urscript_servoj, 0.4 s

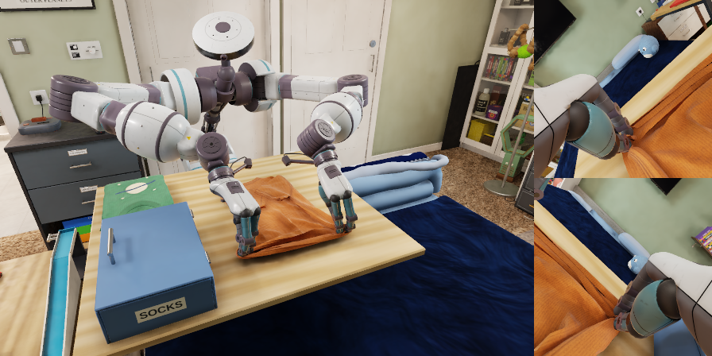R joints -28 127 56 102 47 -50 69, 900 -318 895, 27 -14 -95, 96 0 27, 0, tips 20 46 154, 29 64 155, 6 66 155. L joints 131 21 -97 83 47 -58 59, 962 -67 893, 30 7 -95, -92 30 -26, 0, tips 20 -48 154, 31 -64 155, 6 -64 156. Torso joints 270. Base. Camera 1467 -595 1407, -76 46 -46, 53 85 -2
servoj([-0.4971, 2.2185, 0.9845, 1.7822, 0.8275, -0.8698, 1.2084]) # right
rq_move(255) # right
set_thumb([0.020, 0.046, 0.154]) # right
set_index([0.029, 0.064, 0.155]) # right
set_middle([0.006, 0.066, 0.155]) # right
servoj([2.2951, 0.3582, -1.6965, 1.4536, 0.8116, -1.0141, 1.0234]) # left
rq_move(255) # left
set_thumb([0.020, -0.048, 0.154]) # left
set_index([0.031, -0.064, 0.155]) # left
set_middle([0.006, -0.064, 0.156]) # left
set_torso([0.270])
set_base([0.000, 0.000, 0.0000])

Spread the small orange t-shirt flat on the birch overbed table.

servoj([-0.4975, 2.2183, 0.9834, 1.7813, 0.8275, -0.8741, 1.2084]) # right
rq_move(166) # right
set_thumb([0.021, 0.025, 0.153]) # right
set_index([0.030, 0.087, 0.154]) # right
set_middle([0.006, 0.090, 0.154]) # right
servoj([2.2953, 0.3584, -1.6983, 1.4532, 0.8110, -1.0166, 1.0226]) # left
rq_move(164) # left
set_thumb([0.021, -0.025, 0.153]) # left
set_index([0.029, -0.090, 0.154]) # left
set_middle([0.006, -0.088, 0.154]) # left
